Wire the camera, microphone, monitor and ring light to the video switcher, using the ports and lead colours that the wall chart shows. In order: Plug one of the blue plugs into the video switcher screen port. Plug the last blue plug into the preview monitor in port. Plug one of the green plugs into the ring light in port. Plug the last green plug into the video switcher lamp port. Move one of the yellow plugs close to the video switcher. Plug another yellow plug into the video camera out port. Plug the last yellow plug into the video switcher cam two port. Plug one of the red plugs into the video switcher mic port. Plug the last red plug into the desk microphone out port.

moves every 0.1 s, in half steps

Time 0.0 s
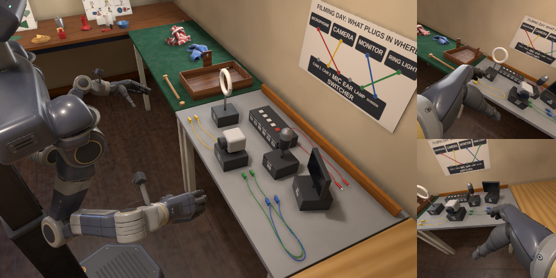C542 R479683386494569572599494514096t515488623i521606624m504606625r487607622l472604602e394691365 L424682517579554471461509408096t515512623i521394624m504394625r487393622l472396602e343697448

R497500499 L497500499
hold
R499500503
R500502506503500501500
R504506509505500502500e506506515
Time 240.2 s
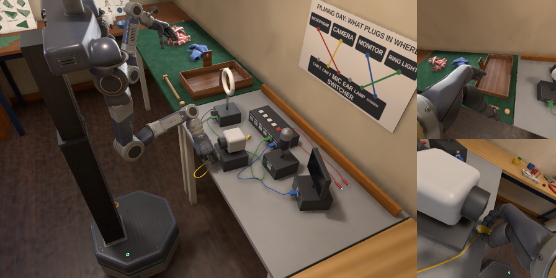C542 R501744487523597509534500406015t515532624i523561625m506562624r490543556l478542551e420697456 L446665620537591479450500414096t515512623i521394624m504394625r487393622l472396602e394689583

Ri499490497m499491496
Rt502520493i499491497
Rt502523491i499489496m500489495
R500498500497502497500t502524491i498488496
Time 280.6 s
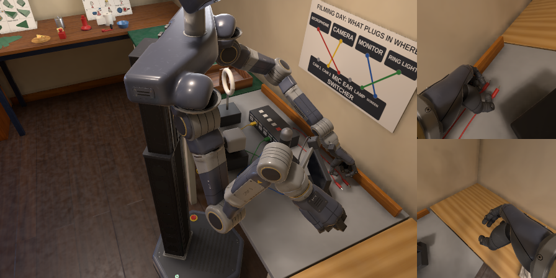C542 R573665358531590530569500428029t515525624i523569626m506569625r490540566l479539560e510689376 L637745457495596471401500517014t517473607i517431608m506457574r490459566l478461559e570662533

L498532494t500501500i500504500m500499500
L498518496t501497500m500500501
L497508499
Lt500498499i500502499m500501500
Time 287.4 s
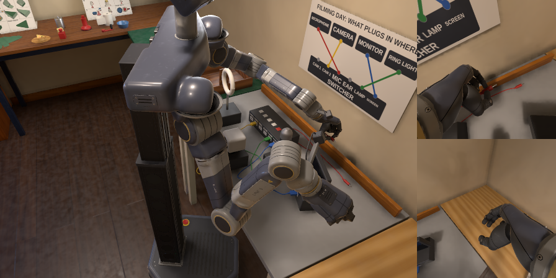C542 R580664365526590534579500439029t515525624i523569626m506569625r490540566l479539560e514689373 L623712484517596476409505458000t518465606i518444608m507455562r490457556l478458551e546661548

B481470568
B480468572
B480468573
B481469571
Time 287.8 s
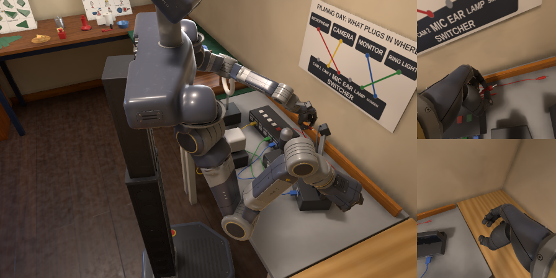C542 R588665376518590539591500458029t515525624i523569626m506569625r490540566l479539560e521689370 L604712502522596480421505439000t518465606i518444608m507455562r490457556l478458551e515661547

B482470567
B484473560
B486478551
B489483540
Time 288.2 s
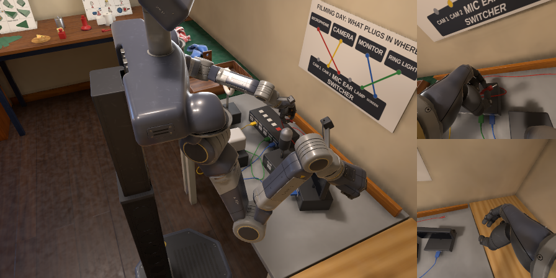C542 R592665385511590541597500474029t515525624i523569626m506569625r490540566l479539560e528689369 L586712512525596484433505426000t518465606i518444608m507455562r490457556l478458551e489661542

B492488527
B496495513
hold
hold
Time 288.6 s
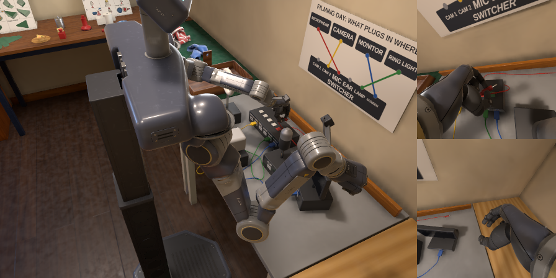C542 R593665388509590542597500477029t515525624i523569626m506569625r490540566l479539560e530689369 L583712514525596485435505424000t518465606i518444608m507455562r490457556l478458551e482661539

hold
hold
hold
hold
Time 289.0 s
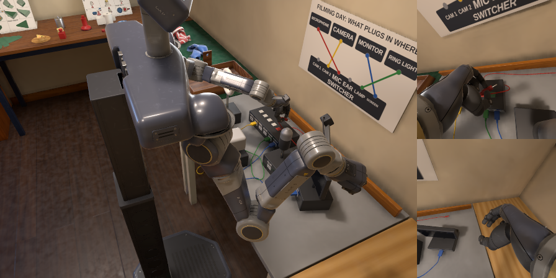C542 R593665388510590542597500477029t515525624i523569626m506569625r490540566l479539560e530689369 L583712515526596485435505424000t518465606i518444608m507455562r490457556l478458551e482661540

hold
hold
L491500504500496500500
L483502507502492499500
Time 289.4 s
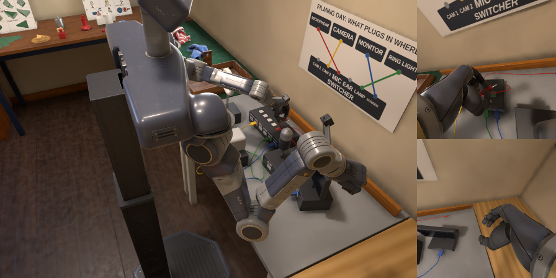C542 R593665388510590542597500477029t515525624i523569626m506569625r490540566l479539560e530689369 L582712515526596486437505423000t518465606i518444608m507455562r490457556l478458551e482662540

L471506514503484501500
L460508518503478501500
L450512525504472500500
L440514529504468500500e474518493
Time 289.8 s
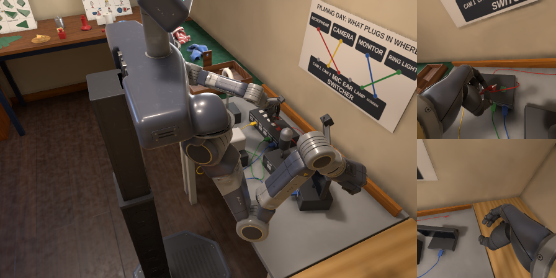C542 R593665388510590542597500477029t515525624i523569626m506569625r490540566l479539560e530689369 L573715520527596493452507413000t518465607i518444608m507455562r490457556l478458551e477666538

L437516532505466502500t500492496i502508495e474516495
L438514534505464502500e477518492
L439514531506464504500
L437514532506464504500
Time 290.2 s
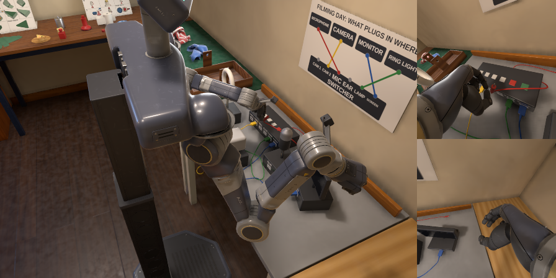C542 R593665388510590542597500477029t515525624i523569626m506569625r490540566l479539560e530689369 L559718528526596504477510403000t518461604i520449605m507455562r490457556l478458551e471670537

L439516531504464505500i500506497
L444518532503466503500t501495498i500504499
L501498497500502500500t500501502i499500502m500502512r500503511l501503509
Lt500498502i500500502
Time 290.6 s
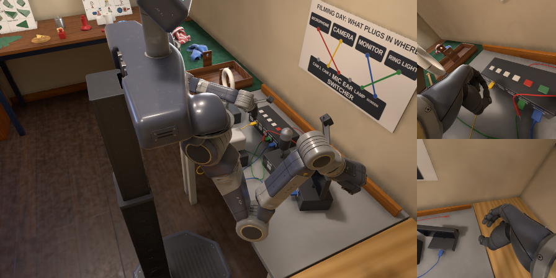C542 R593664388510590542597500477029t515525624i523569626m506569625r490540566l479539560e530689369 L554719531525597508487511402000t518461606i519449607m507457568r490459561l478460555e467673535

Lt500497501r500502508
Lt500499499
Lt501495497i501506497m500499498r500500498l500500499
Lt501492495i501509495m500500498l501500498
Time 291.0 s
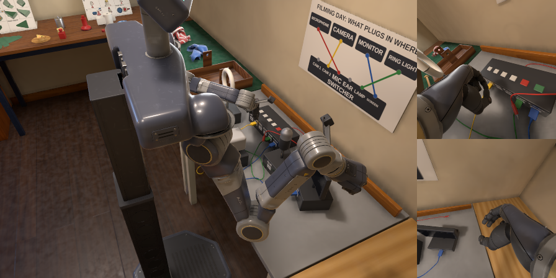C542 R593665388510590542597500477029t515525624i523569626m506569625r490540566l479539560e530689369 L555719531525597507486511402000t517460606i520449608m507456573r490460565l478461559e468673535

L499498498500502500500t501494496i501505496m500500498
L501500497501506502500t501502499i499496499m500501500r501500500l501500500
L505500491502514504500t500510501i496487501m500500502r500500502l500500502e505488511
L508498488502522506500t500512502i497486501
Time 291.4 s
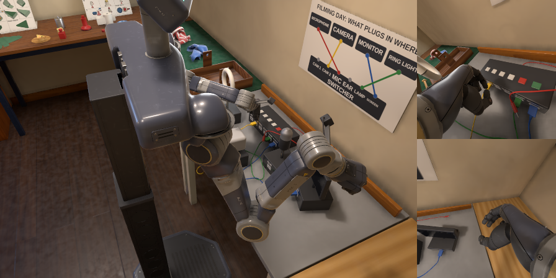C542 R593665388510590542597500477029t515525624i523569626m506569625r490540566l479539560e530689369 L556719529523597506478512403000t518465606i519442607m507457573r490460565l479461559e468671536

L511498485503528507500i498490501
L512498482503532507500t500504500
L513498479503534507500
L513500479506534509500e509474518
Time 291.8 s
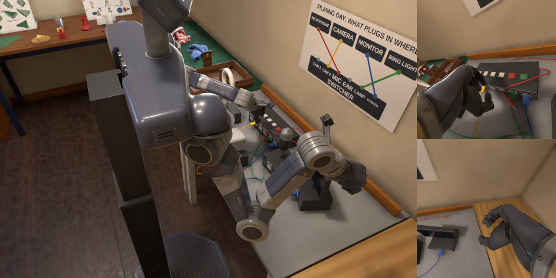C542 R593665388510590542597500477029t515525624i523569626m506569625r490540566l479539560e530689369 L559719526518598504455512412010t517471607i518435608m507457574r490460566l479461560e469668539

L514498481507536508500
L513500479506536509500
L513498479505534507500
L513498479507534506500
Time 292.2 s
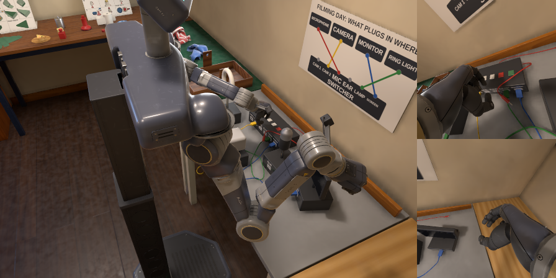C542 R593665388510590542597500477029t515525624i523569626m506569625r490540566l479539560e530689369 L562719521514599505432513428010t517471607i518435608m507457574r490460566l479461560e471662542

L511500480508536503500e511472515
L510502483508536503500
L506504489508534499500
L501506493509534494500
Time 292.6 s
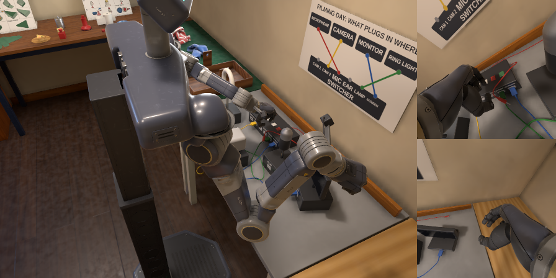C542 R593665388510590542597500477029t515525624i523569626m506569625r490540566l479539560e530689369 L564720518515599508415517449010t517471607i518435608m507457574r490460566l479461560e472657545

L498508496508534493500
L495510498507534491500
L494512502506534489500e470484510
L494512502504534490500
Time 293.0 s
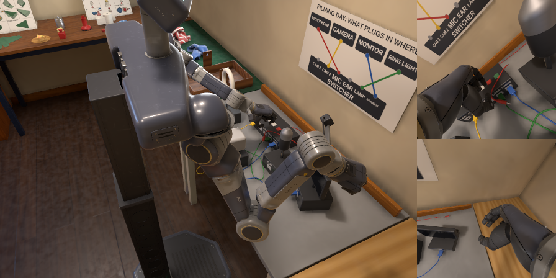C542 R593664388510590542597500477029t515525624i523569626m506569625r490540566l479539560e530689369 L564723518524597509407525474010t517471607i518435608m507457574r490460566l479461560e465654548

L494512502504534488500
L494512502504534488500
L494512502502534488500
L494512502501536487500
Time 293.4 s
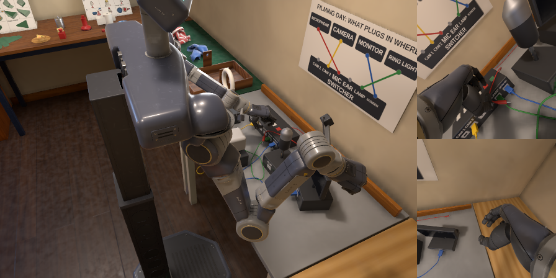C542 R593665388510590542597500477029t515525624i523569626m506569625r490540566l479539560e530689369 L564726519534594503406534500010t517471607i518435608m507457574r490460566l479461560e458654548

L494514502501536487500
L494512502501534487500
L494514502499532487500
L496518502498530490500
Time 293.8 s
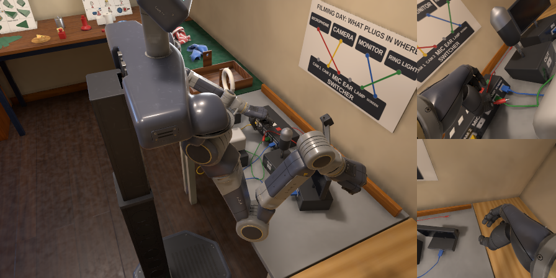C542 R593665388510590542597500477029t515525624i523569626m506569625r490540566l479539560e530689369 L563729519542591494412542524010t517471607i518435608m507457574r490460566l479461560e452659545

L496528502499526492500
L496534502499520492500
L494538502500514494500
L494538502500510496500
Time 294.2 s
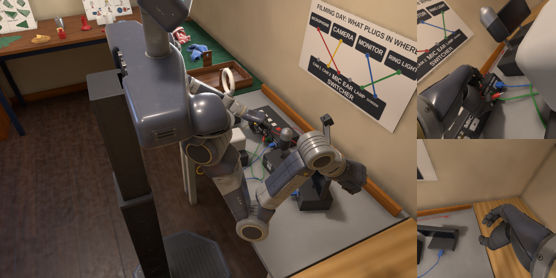C542 R593665388510590542597500477029t515525624i523569626m506569625r490540566l479539560e530689369 L563737520545588488419547535010t517471607i518435608m507457574r490460566l479461560e452666540

L497528499
L497518499499502498500
L498510501
hold
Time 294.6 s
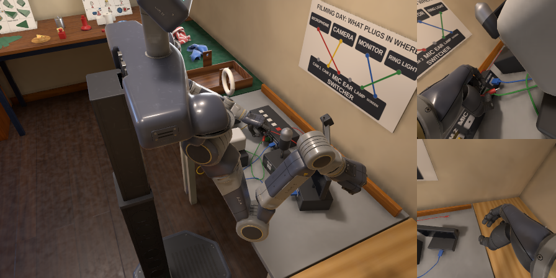C542 R593665388510590542597500477029t515525624i523569626m506569625r490540566l479539560e530689369 L563741520546588486420548537010t517471607i518435608m507457574r490460566l479461560e452670537

hold
L502508499499502498500
L504516500498504494500
L505520502497504493500
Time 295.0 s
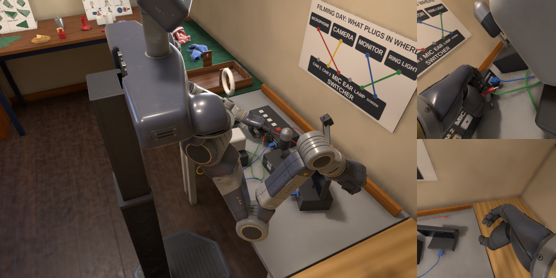C542 R593665388510590542597500477029t515525624i523569626m506569625r490540566l479539560e530689369 L564743520548586484422550538010t517471607i518435608m507457574r490460566l479461560e454672536

L507520501
L507514501499500498500
L504510500
hold
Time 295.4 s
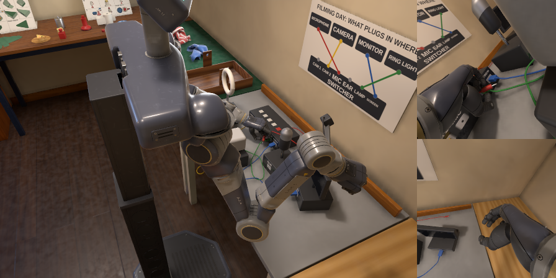C542 R593665388510590542597500477029t515525624i523569626m506569625r490540566l479539560e530689369 L565746520550585483423552538010t517471607i518435608m507457574r490460566l479461560e457675533

L500502500
hold
L500502500500500500500
hold
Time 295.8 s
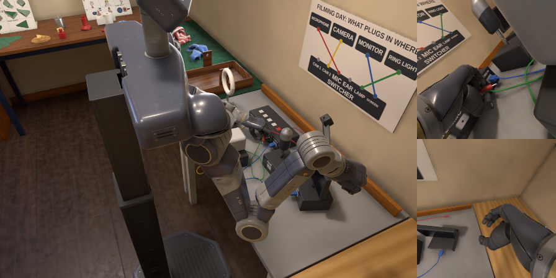C542 R593665388510590542597500477029t515525624i523569626m506569625r490540566l479539560e530689369 L565746520550585484424552538010t517471607i518435608m507457574r490460566l479461560e457676533

hold
L500502500t500496500i500504500
L502502499t500495500i500505500
hold
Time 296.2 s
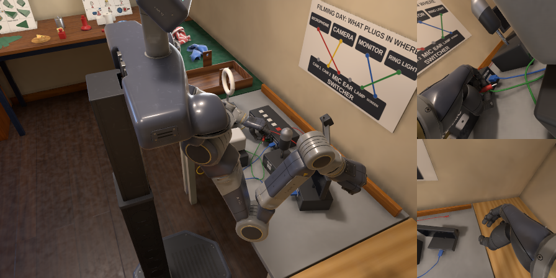C542 R593665388510590542597500477029t515525624i523569626m506569625r490540566l479539560e530689369 L565746520550585484424552538005t517467607i518439608m507457574r490460566l479461560e457676533

Li501505500
Lt500499500i501505500
Lt500498500i501505500
Lt500501499i500502499
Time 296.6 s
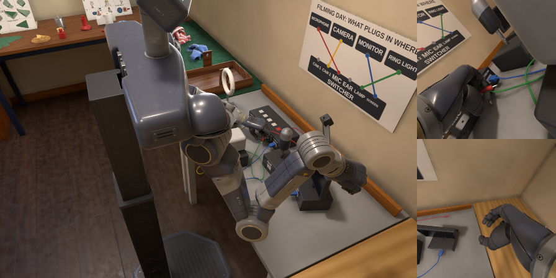C542 R593665388510590542597500477029t515525624i523569626m506569625r490540566l479539560e530689369 L565746520550585484424552538002t517466607i519442609m507457574r490460566l479461560e457676533

Lt501497498i501505498m500500499r500500499l500500499
Lt501493496i501508495m500500497r500500497l501500497
Lt501492496
Lt501491496i502509495m500500497r500500497l501500497
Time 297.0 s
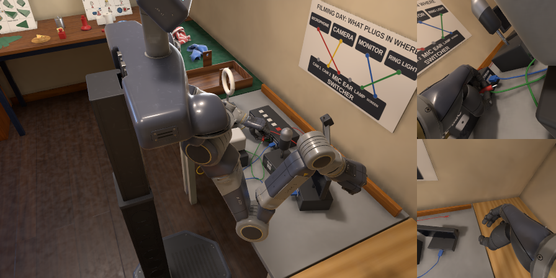C542 R593665388510590542597500477029t515525624i523569626m506569625r490540566l479539560e530689369 L566746520550585484424552538000t518466606i519444607m507457571r490460564l479461557e457676533

L496498500t501489495i502511494m500500497r500500497
L493492499m500500497l500500498
L488478498499498503500t501488495m500500497r500500497l500500498
L488460496502496504500i502511494m500500497r500499497l500499498
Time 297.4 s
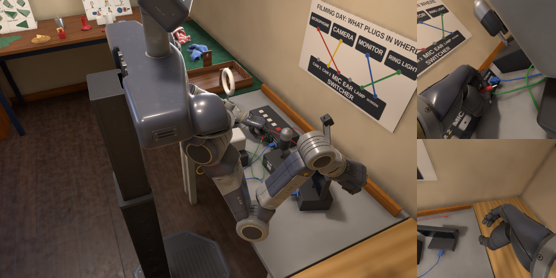C542 R593665388509590542597500477029t515525624i523569626m506569625r490540566l479539560e530689369 L564743520549586484423551537000t517465606i519444608m507457567r490460560l479461555e455674534

L489444494501490508500
L495436493501484513500t502489494m500500497r500499497l500499498
L500442494502478514500
L503454492502472514500
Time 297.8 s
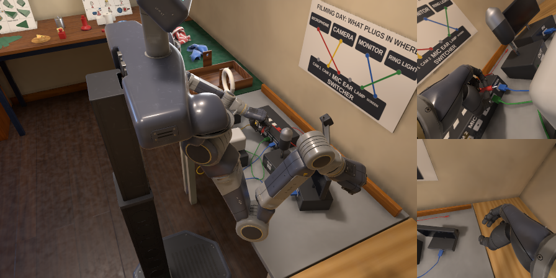C542 R593664388510590542597500477029t515525624i523569626m506569625r490540566l479539560e530689369 L564731519542590492414543526000t517464606i521444608m507457564r490459557l478459552e451663543

L503468492501468513500m500499499r500499498l500499499
L502480495501466513500
L500486496501464513500
L502484495500464511500e540474514
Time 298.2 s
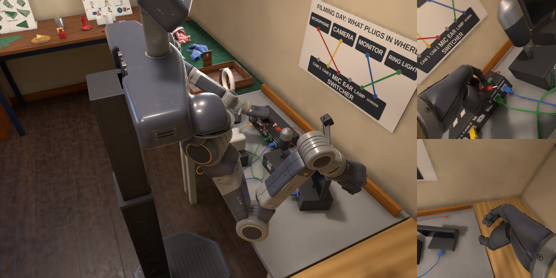C542 R593665388510590542597500477029t515525624i523569626m506569625r490540566l479539560e530689369 L564726518534594502406534502000t517464605i521444608m507456563r490458556l478458551e456655548

L503486497498466512500e543478510
L504486498496466512500
L502486499496466512500
L500484496496466512500
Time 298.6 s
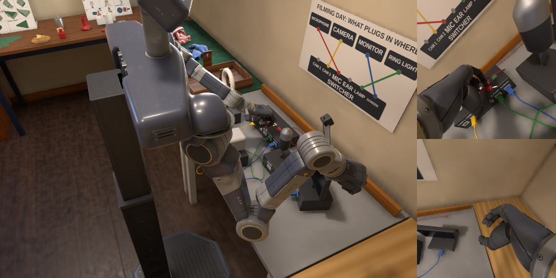C542 R593665388510590542597500477029t515525624i523569626m506569625r490540566l479539560e530689369 L565724518524597507406525476000t517464605i521444608m507456563r490458556l478458551e465651549

L500484496496466512500
L501486497496466510500
L502488499495464509500e539510489
L502488499492464507500i500512492m500499499r500499500l500500499
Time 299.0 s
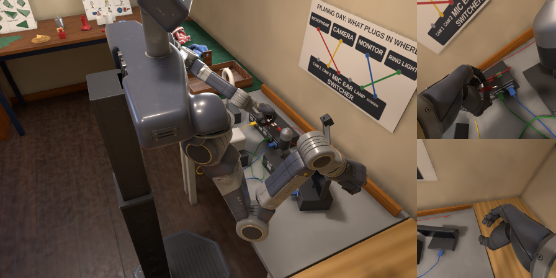C542 R593665388510590542597500477029t515525624i523569626m506569625r490540566l479539560e530689369 L565721518515599508414517451000t517464605i521444609m507456563r490458556l478458551e472653547

L499490503493466505500
L495494504494466500500
L492498507495464498500
L492500507494464496500e513524484
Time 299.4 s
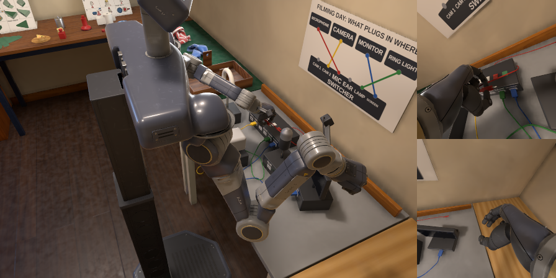C542 R593665388510590542597500477029t515525624i523569626m506569625r490540566l479539560e530689369 L564720519512599506430513429000t517464605i521444609m507455562r490457556l478458551e476659543

L492500507496464495500e513522484
L492500507496464495500e512524482
L490500508495464493500e510524481
L490500508497464493500t502490496e511524480
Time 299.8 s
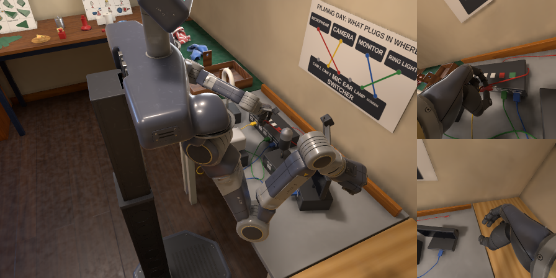C542 R593665388510590542597500477029t515525624i523569626m506569625r490540566l479539560e530689369 L563721520515599505453512413000t517464605i521444609m507455562r490457556l478458551e478664540

L490500508497464493500e513522479
L490500508497464493500e513520479
L490500508497464493500
L491500506500466494500
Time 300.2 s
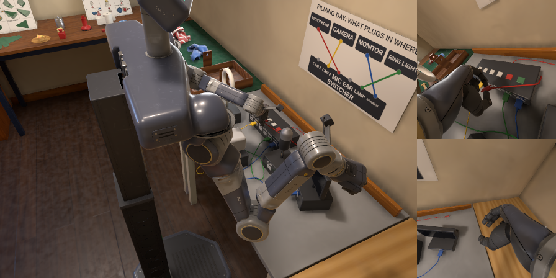C542 R593665388510590542597500477029t515525624i523569626m506569625r490540566l479539560e530689369 L562721522519598508479512403000t516464605i521444609m507455562r490457556l478458551e480668535

L491500506500468494500
L491500506500470494500
L493498505500478496500
L494498502499488498500
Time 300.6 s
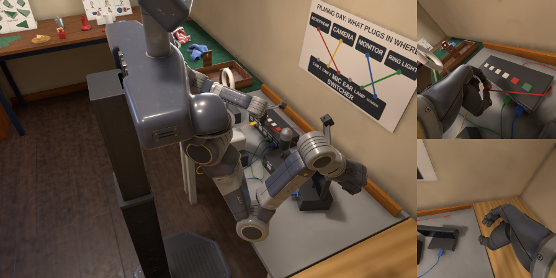C542 R593665388510590542597500477029t515525624i523569626m506569625r490540566l479539560e530689369 L561721523521597511498512401000t516464605i521444609m507455562r490457556l478458551e483672531

L494498502499494498500
hold
hold
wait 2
L498498501i500513491
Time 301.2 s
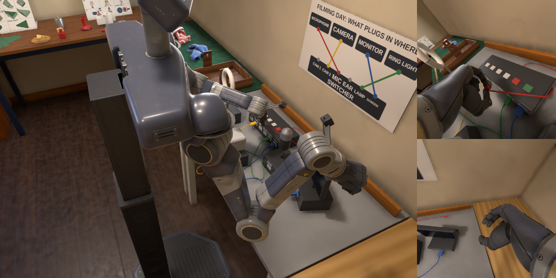C542 R593665388510590542597500477029t515525624i523569626m506569625r490540566l479539560e530689369 L561721523521597511501511401000t516464605i521444609m507455562r490457556l478458551e483672530

L506496500500504500500
L516492496502506499500e517488504
L532486493502510499500e528482504
L547482489502516499500e533482502
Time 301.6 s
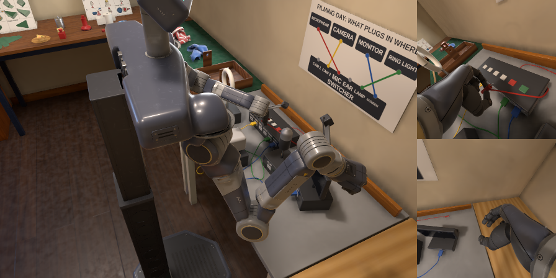C542 R593665388510590542597500477029t515525624i523569626m506569625r490540566l479539560e530689369 L565720523522597511496512401000t517464606i520444608m507455562r490457556l478458551e486670531

L561478486501520497500e540478499
L571476484501522497500e543474495
L575474482501524497500e545472493
L575474482503526497500e543472493
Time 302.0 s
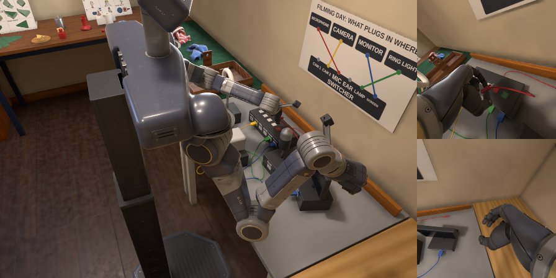C542 R593665388510590542597500477029t515525624i523569626m506569625r490540566l479539560e530689369 L580715519524597508480513403000t517464606i519444608m507455562r490457556l478458551e495665530

L575474482502524495500e542472492
L576474484500524496500
L574472485501524497500
L574472485503524497500
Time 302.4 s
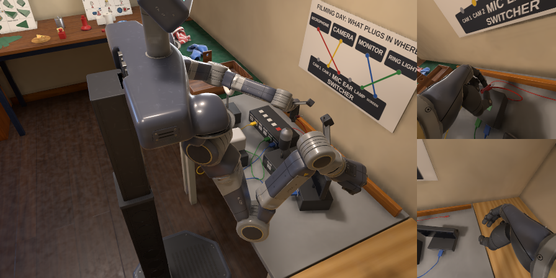C542 R593665388510590542597500477029t515525624i523569626m506569625r490540566l479539560e530689369 L598710515528596505463515408000t517464606i519444608m507455562r490457556l478458551e505659527

L569472485500522496500
L561472486500520496500e530470488
L546468490500516496500e525472492
L530464494501512497500
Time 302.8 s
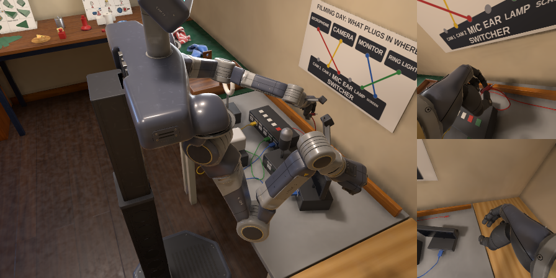C542 R593665388510590542597500477029t515525624i523569626m506569625r490540566l479539560e530689369 L612703512530595501450517415000t517464606i519444608m507455562r490457556l478458551e512653524

L516460498
L504458500499502498500
L500456500
L496458502
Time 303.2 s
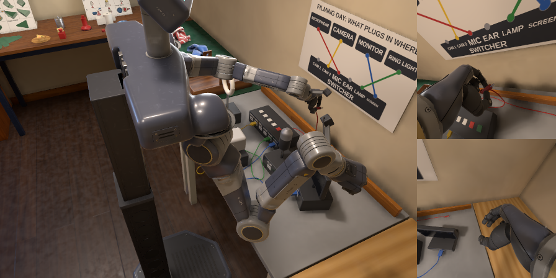C542 R593665388510590542597500477029t515525624i523569626m506569625r490540566l479539560e530689369 L614695512531595500448517416000t517464606i519444608m507455562r490457556l478458551e513650524

L496462500
L496468502
L498478501
L498486501
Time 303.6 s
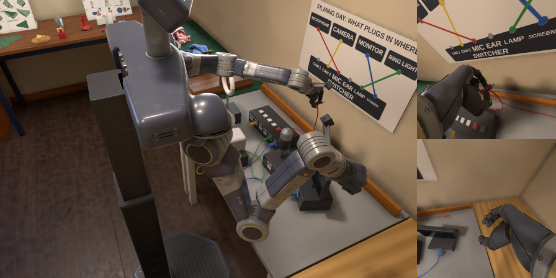C542 R593665388510590542597500477029t515525624i523569626m506569625r490540566l479539560e530689369 L614688512531595500448517416000t517464606i519444608m507455562r490457556l478458551e513647525

Lt502490496i502513491
hold
hold
hold
